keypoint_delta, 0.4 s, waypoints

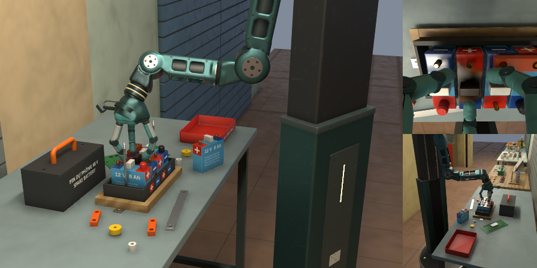R -183 554 1353, 0 100 0, 75 0 66, 49, tips 0 -32 153, 28 16 152, -29 17 152. Base. Camera 1450, 0 35 94, 100 0 0

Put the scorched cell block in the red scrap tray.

R500507500514501510488501488t500510498i490495498m510494498 B500500500
